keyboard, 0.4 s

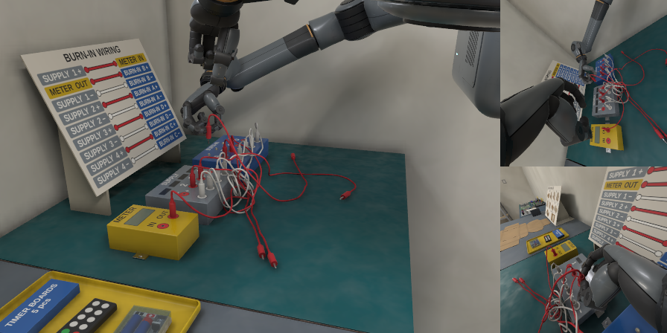R -95 280 968, 35 73 -59, -91 12 -40, 0, tips 16 36 108, 25 58 109, 6 45 63, -14 43 56. L -57 119 697, -16 99 5, 21 9 -97, 7, tips 17 -30 108, 25 -63 109, 6 -44 75, -13 -40 66. Base. Camera 424, 0 35 94, 100 0 0

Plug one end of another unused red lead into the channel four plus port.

R> a7 f35 w1 k1 e2 thumb 0 -1 0
